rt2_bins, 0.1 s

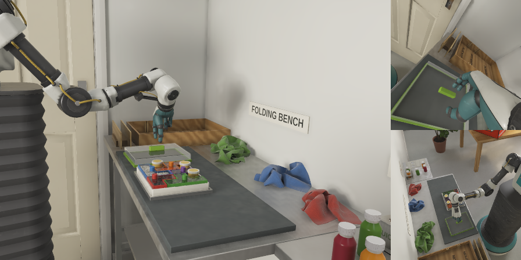R 545 -133 107, 0 -1 -100, 28 96 0, 49, tips 15 15 124, 24 79 126, 6 79 126, -10 40 66, -22 39 60. Base. Camera -13 -1327 421, 51 84 -21, 86 -51 3

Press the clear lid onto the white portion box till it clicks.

0 128 132 126 128 128 134 126 128 128 128 128 128 128 128 128 128 128 128 128 128 128 128 128 128 128
